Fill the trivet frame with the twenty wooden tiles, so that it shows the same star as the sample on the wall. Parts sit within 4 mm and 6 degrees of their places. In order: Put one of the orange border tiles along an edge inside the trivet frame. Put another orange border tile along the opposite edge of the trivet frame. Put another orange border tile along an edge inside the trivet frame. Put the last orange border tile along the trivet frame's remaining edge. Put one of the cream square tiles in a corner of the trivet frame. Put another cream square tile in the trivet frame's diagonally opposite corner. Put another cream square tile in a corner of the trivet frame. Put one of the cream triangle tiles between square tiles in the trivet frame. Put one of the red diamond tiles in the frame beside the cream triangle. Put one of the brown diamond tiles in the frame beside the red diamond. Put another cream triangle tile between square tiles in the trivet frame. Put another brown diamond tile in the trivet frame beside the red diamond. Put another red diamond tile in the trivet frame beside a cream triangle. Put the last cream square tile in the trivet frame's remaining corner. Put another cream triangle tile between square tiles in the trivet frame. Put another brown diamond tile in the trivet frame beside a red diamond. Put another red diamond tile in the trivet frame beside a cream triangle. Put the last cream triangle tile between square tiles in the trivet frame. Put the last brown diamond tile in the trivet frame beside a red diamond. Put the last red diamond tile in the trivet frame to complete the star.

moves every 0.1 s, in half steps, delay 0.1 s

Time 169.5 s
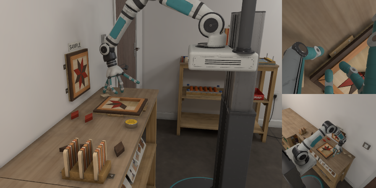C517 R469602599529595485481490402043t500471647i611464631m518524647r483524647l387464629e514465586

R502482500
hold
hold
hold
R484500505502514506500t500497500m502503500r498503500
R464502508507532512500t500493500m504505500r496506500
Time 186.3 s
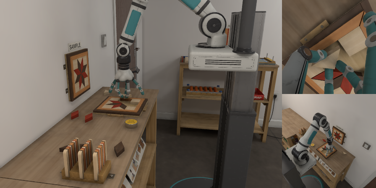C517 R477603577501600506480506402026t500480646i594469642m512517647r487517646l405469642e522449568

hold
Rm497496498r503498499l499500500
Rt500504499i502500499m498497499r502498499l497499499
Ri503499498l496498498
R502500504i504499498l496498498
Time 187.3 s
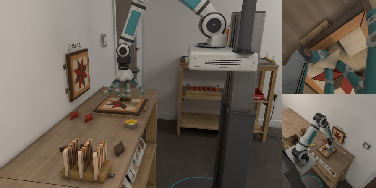C517 R477603577501600506480507402026t500480647i598468640m513517647r487517647l402468640e522449568

R502516494526498496500
R501516492528500496500
R500514494524500496500
R500510498516500497500
R502504502508500499500
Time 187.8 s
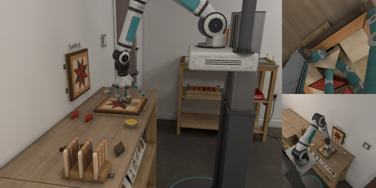C517 R477607576505596528482529406026t500480647i599468639m513517647r487517647l401468640e517454559

hold
hold
hold
Rt500502499m498498499r501499500
Rt500501500m500499500r500499500
Rt500499500m500501500r500501500
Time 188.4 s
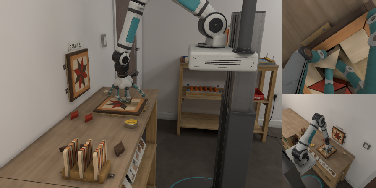C517 R477608576505595530482530406026t500480647i599468639m513517647r487518647l401468640e516455559

Rm501501500r500501500
Rt500499500r499501500
Rt500498500m501501500r499501500
R502500500t500497500m502502500r498502500
Rt500497500i506498496m501502500l494498496
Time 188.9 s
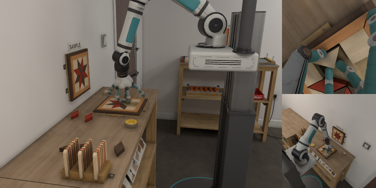C517 R477608576505595530482530406030t500478647i599468639m514519647r486519647l401468640e516455559

Ri509497494l491497494
R502498502r499501500l491497494
R503498508498502500500i505498496r500501500
R505496516
R505494518498502498500i502499498l499500499
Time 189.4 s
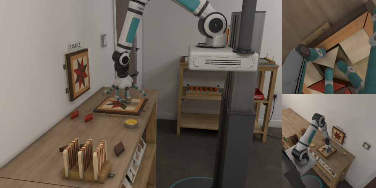C517 R477608577505596529481529406034t500475647i608465634m515520647r485520647l391465633e516455559

R505496514i503499498l498499498
R505498508i503499497l497499497
Rl498499498
R502498500m500499499l498499498
R502496496l498499498
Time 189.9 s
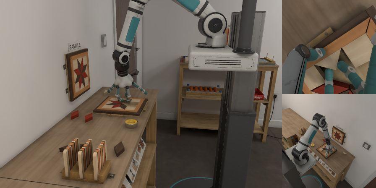C517 R478607579506596528481529406035t500475647i611464631m515521647r485521647l391465633e517454561

R502490494496500500500
R502480498490500503500i501500500
R502470504482500505500l496499496
R504462506472500506500i501500500
R502468506476500506500
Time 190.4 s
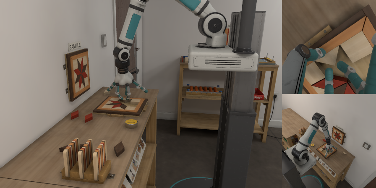C517 R478603578504598519480519404034t500475647i613464629m515520646r485521647l391465633e522448565

R500484504488500503500
hold
R502498500
hold
R503496492500502500500t500497500i502499498m502503501r498502500
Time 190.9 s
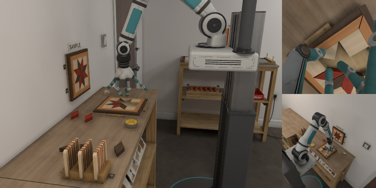C517 R478600578502599511480511403034t500475647i611464631m515520646r485521647l391465633e524447567

R502496472498506500500t500494500m503505501r497504500
R502492446498512500500m503504500
R503490424498518500500i500500499m502503500
R504490408498524502500
R505490397498530502500
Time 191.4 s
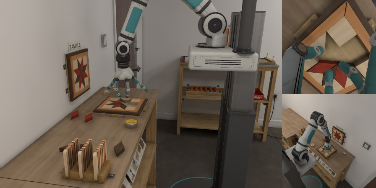C517 R478598567503600509472510405044t500470647i613463629m517524647r482524647l391465633e524446561

R505492393498534500500
R503494394496536500500i500500501
R503494396496536502500
R505496399496536502500i500500501
R503498402496538502500
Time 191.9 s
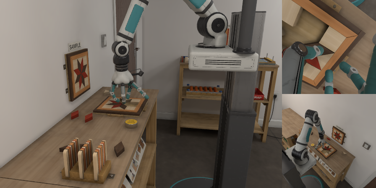C517 R479597535504600507441508420045t500469647i613463629m518525647r482525647l391465633e526446543

R504498404496538502500
R504498406496538502500i501500499
R504500406496538502500
R504502406496538502500
R504504406496536502500
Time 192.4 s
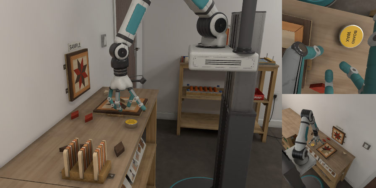C517 R479597511504600504418505443045t500469647i612464630m518525647r482525647l391465633e527449533

R504506406496536502500i502499498
R503506402498538502500
R505508399498538502500
R503510396498536504500i500500499
R503512396498534504500
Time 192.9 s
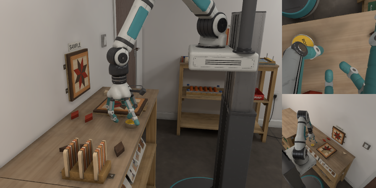C517 R479599484503600501403503475045t500469647i613463629m518525647r482525647l391465633e529455519

R505512393498534502500
R505512399498530502500i503499497
R504512412498524502500i504499496
R503510430498518502500i504499496
R502508446498512502500i504499496
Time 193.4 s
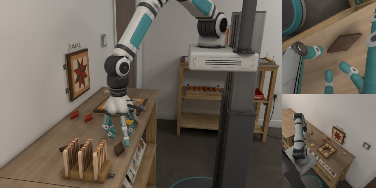C517 R480603456501600501400501504045t500469647i610464632m518525647r482525647l391465633e531467506

R502504466498508502500
R503500486i504499496
hold
Ri504499496
hold
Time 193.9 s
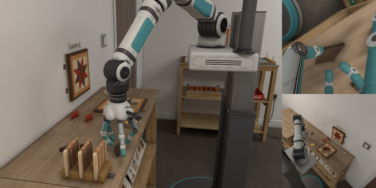C517 R480605448500600500401500511045t500469647i611464631m518525647r482525647l391465633e531471502

R502506504
R500520504500498500500
R500526502500496500500
R502524502
R502518502
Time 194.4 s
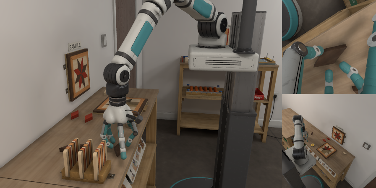C517 R480609448500600500400500509045t500469647i611464631m518525647r482525647l391465633e530475501

R502510502
R502504502
hold
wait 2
Rt500504500i501499498m498497500r503496500
Rt500506500m497495500r504495500
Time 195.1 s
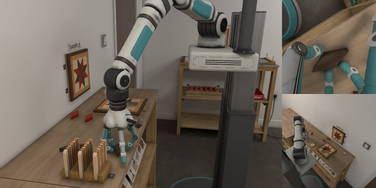C517 R480611448500600500400500509045t500469647i611464631m518525647r482525647l391465633e530476501

Rt500506500
Rt500505500m497495500r503496500
Rt500504498i503499497m498497498r502496498l497499497
Rt500506497i501500500m497496497r503495497l500500499
R502488504i498501502l503501502
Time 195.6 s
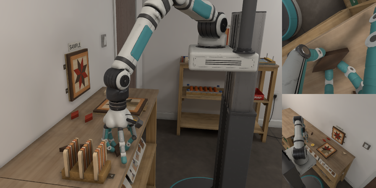C517 R480611448500600500400500509034t500475647i609465633m515520647r485520648l391465633e530476501

R502472506t500507497i496501503m497496498r504495497l504501503
R500462526i495502504r504495498l503501502
R498464558500498500500i495501504
R498468584500496498500i495502504l499500499
R496470596500494498500
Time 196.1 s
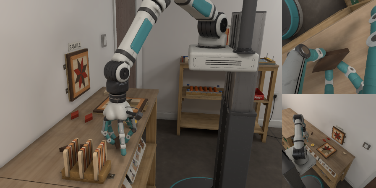C517 R479605456500600500400500508033t500476647i604466637m515520646r486520647l401468640e530466507

R497472602500494498500i499500501
R497474602502494500500
R497478602502492500500
R495482605502492498500
R495486607502494498500
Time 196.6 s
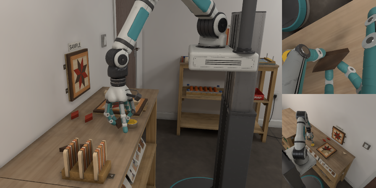C517 R478599481501600500400501502033t500476647i601467639m515520646r486520647l402468641e529456519

R495490605502492498500
R497494604502492498500
R495498605502492498500
R495500605502492500500
R497502606502492500500
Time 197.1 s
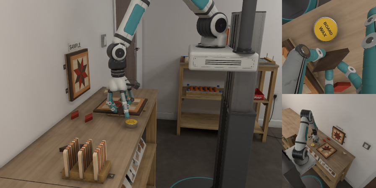C517 R476597512503600501400503494033t500476647i601467639m515520646r486520647l402468641e526449536

R497504606502492498500
R495506605502492498500
R495506605502494500500
R495506605502494500500
R497508604502492500500
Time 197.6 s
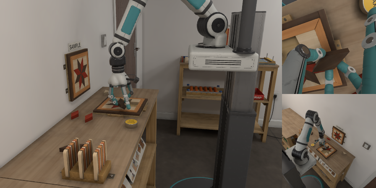C517 R474599538504600502401504488033t500476647i601467639m515520646r486520647l402468641e523448547

R497510604502494498500
R497510598502494498500m497496499r503494498
R496510588
R499510572502496500500
R500506556
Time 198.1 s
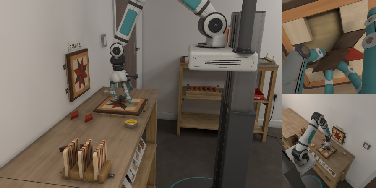C517 R473602565505600503402506482033t500475647i601467639m515520647r486520647l402468641e520450562

R498502536
hold
hold
hold
hold
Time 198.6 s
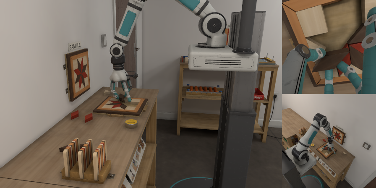C517 R472603573505600503402506481033t500475647i601467639m515520647r486520647l402468641e519451566

R502506500504498496500
R500512500507496491500
R500514500508496493500
R500510500
R502506496
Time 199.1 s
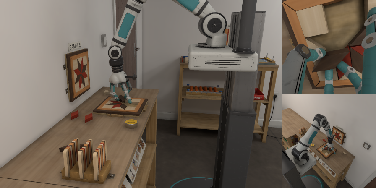C517 R472605573509599508403511479033t500475647i601467639m515520647r486520647l402468641e517454565

R500500494498500502500
R502500498494500506500
R504502504493500511500
R504502506491500513500
R505502508491500513500
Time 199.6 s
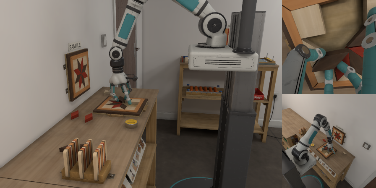C517 R472606572505600505402506479033t500475647i601467639m514520647r486519647l402468641e517454565

R504500506495500508500
hold
hold
Rt500505498m499497498r503495497l497499498
R502500502t500502499m500499499r501498499l499500499
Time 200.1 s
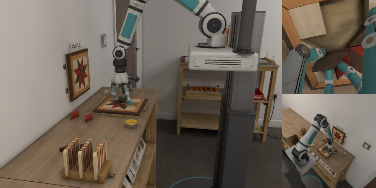C517 R472606572499600501402499479033t500475647i601467639m515520647r486519647l402468641e518452567

Rt500499500i501500500m500501500r500501500l499500500
Rm500501500
Rt500499500m500501500r499501500
Rt500499500m501501500r499501500
Rt500497500i500500501m502503500r497503500
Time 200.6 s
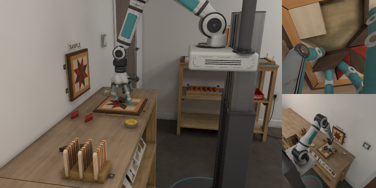C517 R472606572499600501402499479036t500474647i601467639m515521647r485520647l402469641e518453567

Rt500496500r497504500l501500500
Ri500499500m502503500l499500500
Rt500497500i500499500m502503501r498503501
R502498502i501500499
R502490502t500501500
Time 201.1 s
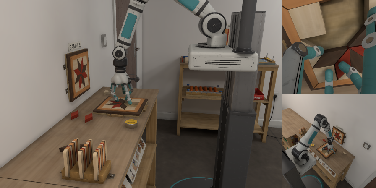C517 R472606572499600501402500479043t500470647i601466639m517523646r483523647l401468641e518453567

R502480502t500502500
R502470502i505498496m499499500l494498496
R502466502i511497492r501499499l491496493
R502476502m499498499l489496491
Ri507498494l493497494
